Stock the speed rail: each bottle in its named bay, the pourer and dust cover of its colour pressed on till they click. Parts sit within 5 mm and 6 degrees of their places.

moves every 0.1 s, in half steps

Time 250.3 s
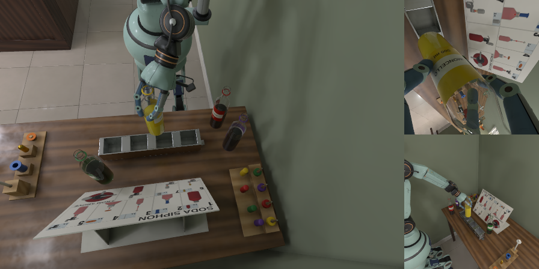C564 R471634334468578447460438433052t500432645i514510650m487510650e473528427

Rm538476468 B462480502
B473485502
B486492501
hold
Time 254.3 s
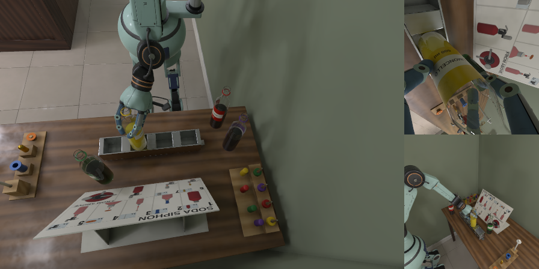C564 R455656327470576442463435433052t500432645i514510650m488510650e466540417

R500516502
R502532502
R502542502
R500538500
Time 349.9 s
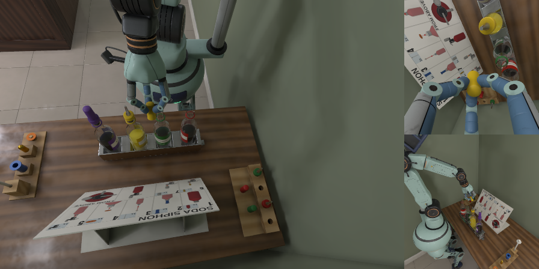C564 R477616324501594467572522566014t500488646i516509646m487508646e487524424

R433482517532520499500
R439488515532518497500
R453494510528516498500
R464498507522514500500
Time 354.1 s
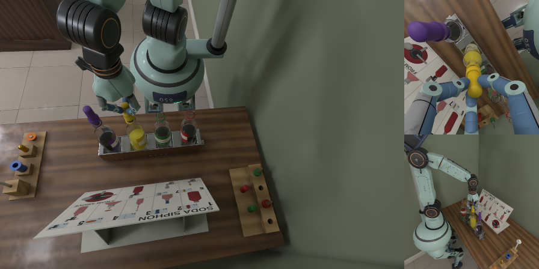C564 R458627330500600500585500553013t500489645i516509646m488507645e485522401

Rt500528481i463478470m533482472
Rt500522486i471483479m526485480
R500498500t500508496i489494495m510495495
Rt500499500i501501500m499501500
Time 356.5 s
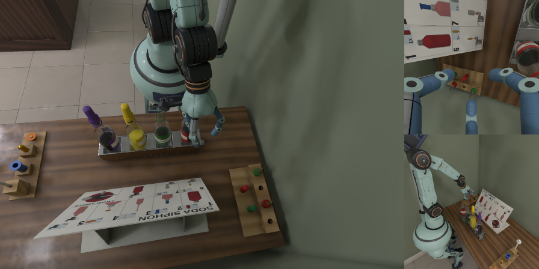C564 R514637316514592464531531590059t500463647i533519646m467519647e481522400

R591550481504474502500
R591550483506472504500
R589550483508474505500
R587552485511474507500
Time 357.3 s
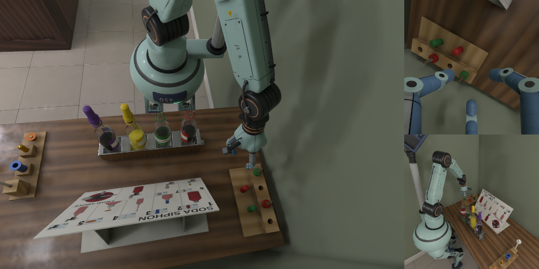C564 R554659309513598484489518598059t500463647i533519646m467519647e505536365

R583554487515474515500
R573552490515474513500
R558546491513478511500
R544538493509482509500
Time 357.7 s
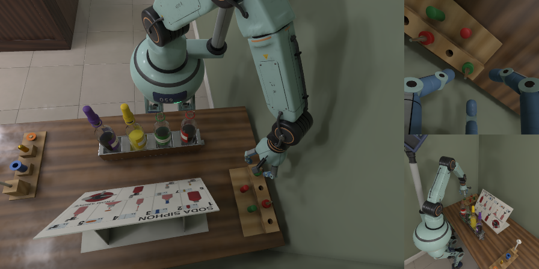C564 R570671307504600497469504595059t500463647i533519646m467519647e521550354

R528524496507488508500
R514514499504492504500
hold
hold
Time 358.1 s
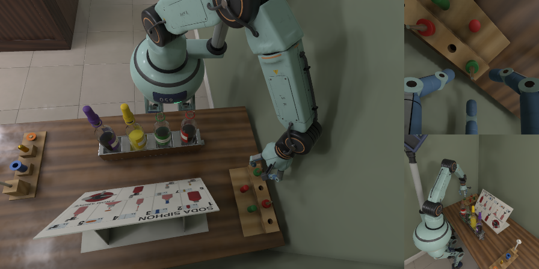C564 R573675306500600500463500593059t500463647i533519646m467519647e525555352

R500500500
hold
R500502500t500505500i496498500m505497500
R500510500
R500524500t500505500i496498500m505497500
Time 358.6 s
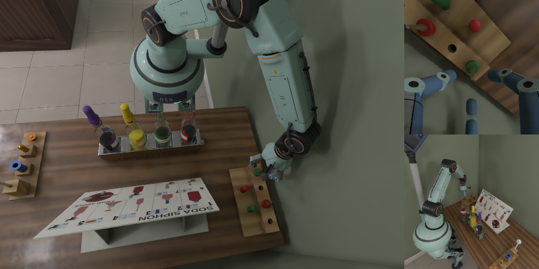C564 R574676306500600500463500593052t500466647i530518646m470517647e526555351

R500542498t500505500i496497500m505497500
R500554498t500505500i496497500m505497500
R498556500t500505500i496498500m505497500
R500550500t500505500i496498500m505497500
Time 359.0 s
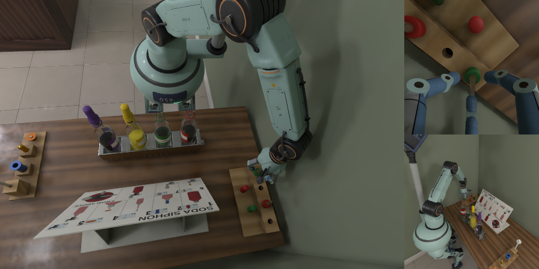C564 R573686306500600501463500593040t500472647i526515646m476514647e529561348

R500536500t500505500i496498500m505497500
R500524500t500505500i496498500m505497500
R500512500t500505500i496498500m505497500
Rt500505500i496498500m505497500
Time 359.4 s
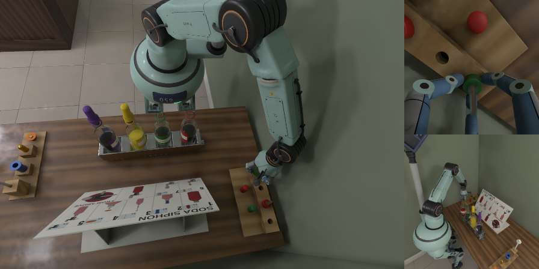C564 R573692306500600500463500593030t500478647i522513646m481511647e530565346

Rt500505500i496497500m505497500
Rt500503499i497498499m504498498
Rt500508496i489494495m511494494
Rt500514492i483490490m518490489
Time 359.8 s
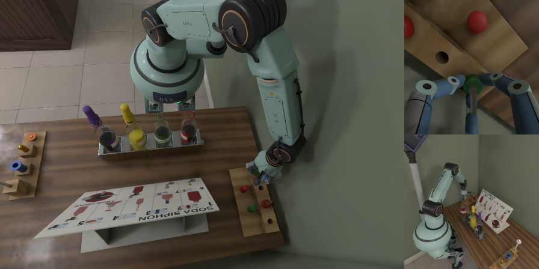C564 R573692306500600500463500593025t500481647i520512647m483510647e530565346

Rt500515492i481489489m519489488
R500492500t500514493i482489490m518490489
R500480500m518490490
R500468500
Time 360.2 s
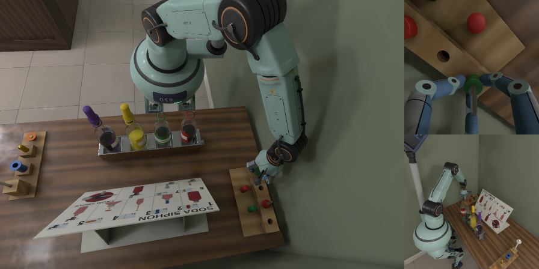C564 R573689306500600500463500593023t500482646i519512646m484509646e530564347

R498460500498502498500
R492454503491508493500
R484450505487512487500
R470440506482516481500
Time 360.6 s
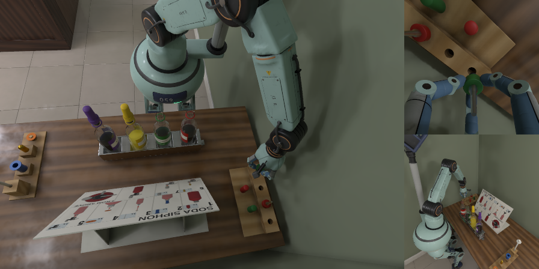C564 R571679307507599492470510595023t500482646i519512646m484509646e524554351

R456432507480520479500
R443424513482522479500
R435422515484522481500
R429422514487522485500
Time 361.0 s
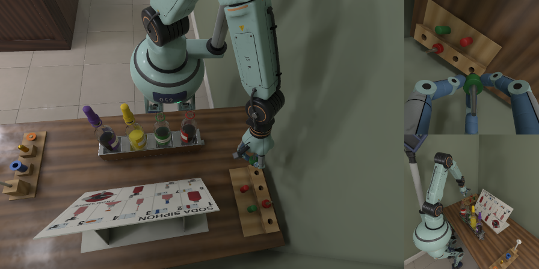C564 R558662309520595476489526596023t500482646i519512646m484509646e509538363

R427424516489522489500
R425430518491522491500
R423432518493522492500
R417438521493524492500
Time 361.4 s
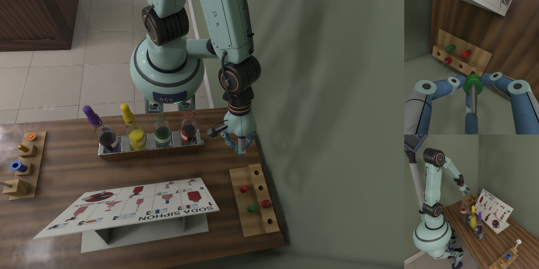C564 R542646313522591466507533594023t500482646i519512646m484509646e493527380

R414444525496524494500
R410450527498526496500
R410454529500526498500
R408458529504526500500
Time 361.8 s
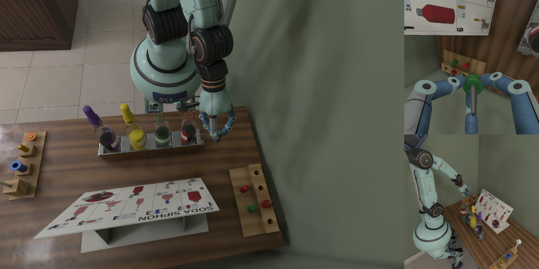C564 R522635319519590460527534590023t500482646i519512646m484509646e480522400

R406464531510526501500
R408468531516526505500
R410472531521526506500
R414476529527524508500
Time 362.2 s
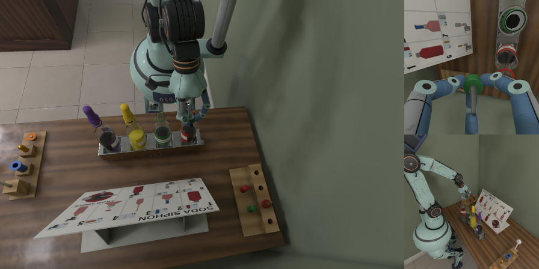C564 R501628326510594469544524587023t500482646i519512646m484509646e477522416

R420482526529524508500
R428488524531522508500i482488490m518491490
R435494521533520507500
R449500516529518506500
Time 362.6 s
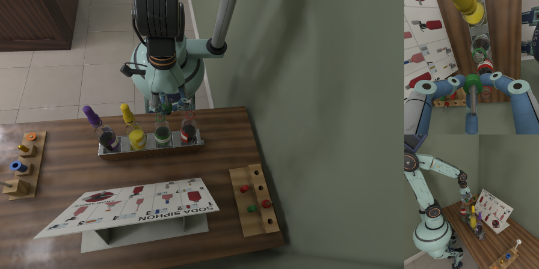C564 R486626332502599489557507582023t500482646i519511646m484509646e481522417

R461502511522514504500
R474502506516510503500
R486502503510506503500
hold
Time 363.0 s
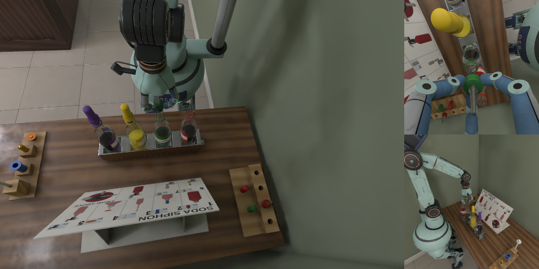C564 R481627334500600500562500579023t500482646i519511646m484509646e483522411

hold
hold
R500510496
R502520494
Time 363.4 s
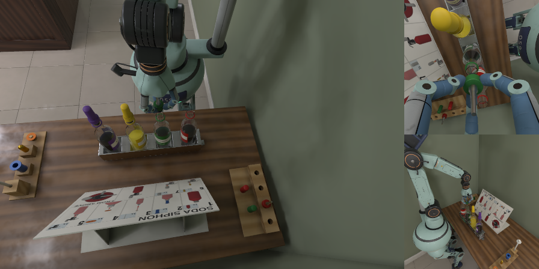C564 R481628334500600500562500579023t500482646i519511646m484509646e483522410

R502526496
R502528498
R500526500
R500522500
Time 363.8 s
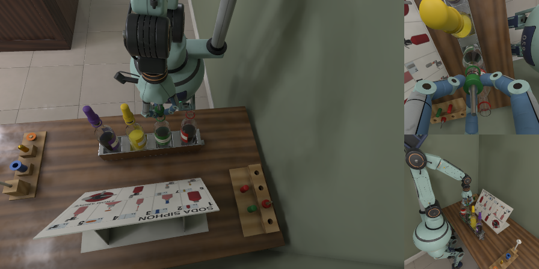C564 R481634333500600500562500579023t500482646i519511646m484509646e483522406

R500512500
R500504500
hold
hold
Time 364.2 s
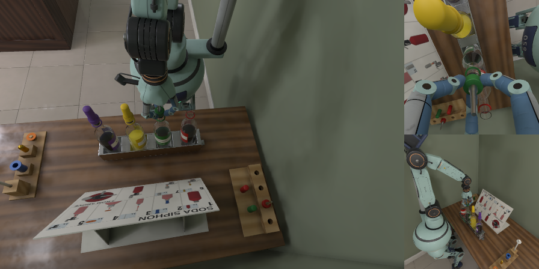C564 R481635333500600500562500579023t500482646i519511646m484509646e483522405

R500506500t500517491i477486486m522489487
R500514500t500527484i467480475m532482476
R500520500t500530480i463478469m536480470
R500522500
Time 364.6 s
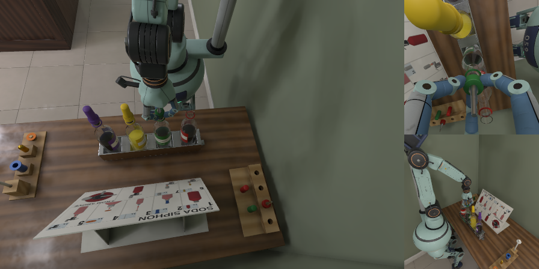C564 R481637333500600500562500579022t500483645i519511645m485509645e483522403

R500524500t500529481
R502534500t500529481i463478471m535479469
R500538500
R500540500i463478473m535480471
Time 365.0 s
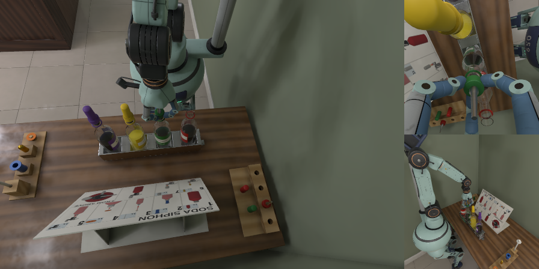C564 R481638333500600499562501579021t500483644i519512644m486509644e483522402

R502542500
hold
R500534502
R500526502
R500514502
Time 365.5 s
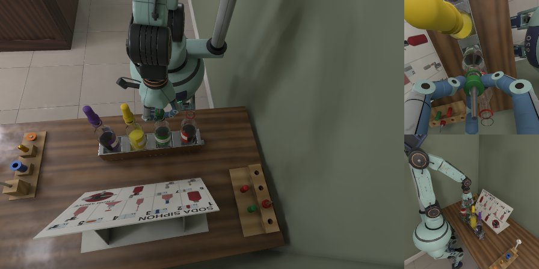C564 R481638333500600499562501579021t500483644i520512644m486508644e483522402

R500504500
R500498500
R500494500
R500494500
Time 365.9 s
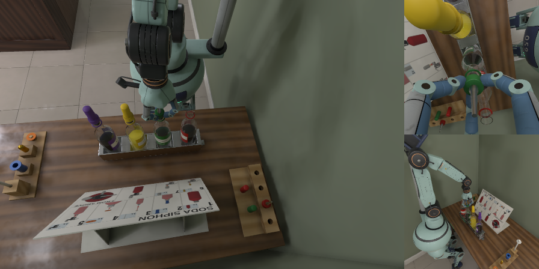C564 R481638333500600500562500579022t500483644i519512645m486508645e483522403

Rt500527484i466480475m532482474
Rt500530482i463478471m535480470
hold
Rt500523487i470483480m528484479
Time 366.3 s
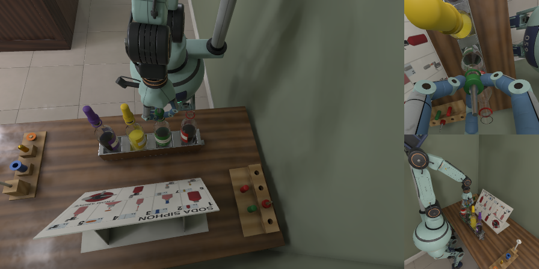C564 R481637333500600500562500579022t500483645i520511645m486508645e483522403

R500498500t500508496i489493495m511494495
Rt500499500i501500500m499500500
R500488500t500497500i502501500m498501500
R500474502t500496500i504502500m496502500
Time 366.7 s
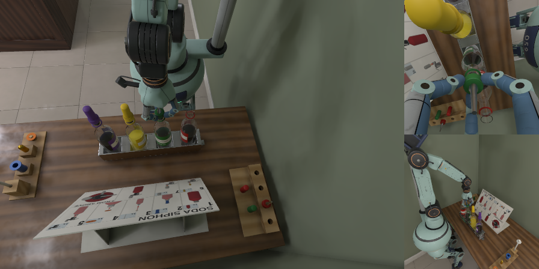C564 R481636333500600500562500579027t500480646i522512646m483509646e483522404

R500454502t500487500i510506500m487508500
R500440502i508505501m487508501
R500440500t500491501i504503501m491506501
R500448500498500498500
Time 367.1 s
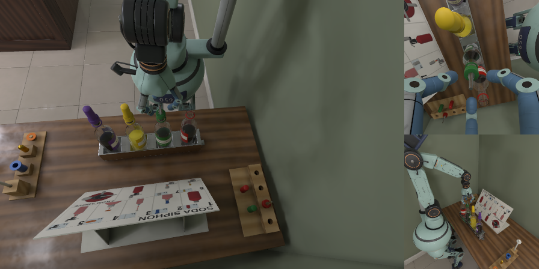C564 R481626333500600499562501579049t500468646i529517646m473516646e483522411

R506460498490502497500
R511470493482504495500
R527478484475504492500
R544488472469504490500
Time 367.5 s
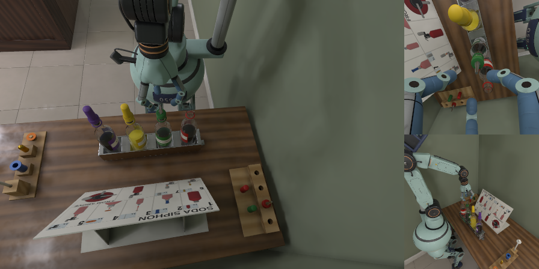C564 R485617331504599486564508577052t500466647i529517647m471517646e483523420

R561502461467504489500
R572516450467504489500
R578526444471504486500
R580532440475502486500
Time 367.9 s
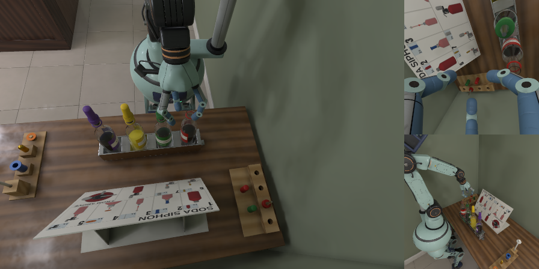C564 R500619320511592463567520571052t500466647i529517647m471517646e478523419

R578538440481502487500
R578544440487502489500
R578548440493500491500
R578550440497500492500
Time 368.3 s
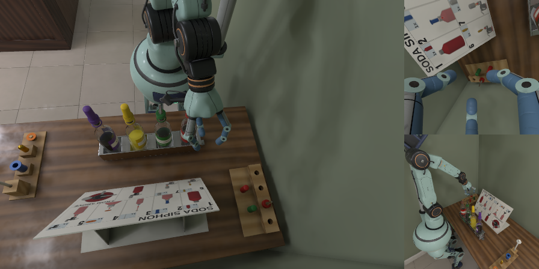C564 R517628306517587455570522568052t500466647i529517647m471517646e480522401

R576552440502502494500
R576554442506502496500
R574558446510500497500
R572562446512500499500
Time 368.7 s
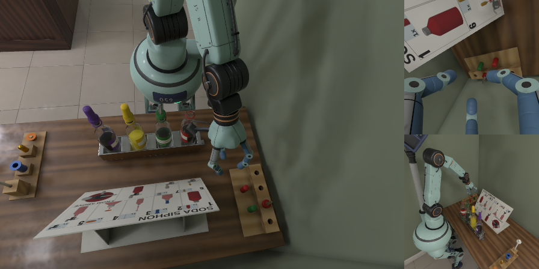C564 R531638295519588457571518568052t500466647i529517647m471517646e490527378

R570564448516502503500
R572566450518504505500
R570568450521504506500
R568570450525504510500
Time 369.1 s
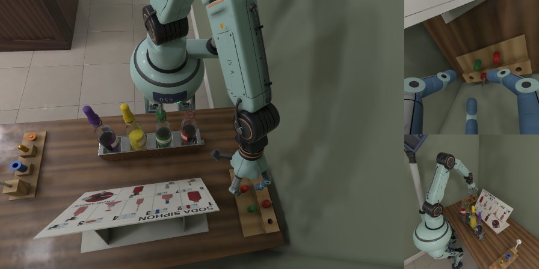C564 R549654283515595471572510568052t500466647i529517647m471517646e504539358

R566570453527504512500
R563568457529504514500
R549558466527504512500
R536548475521504510500
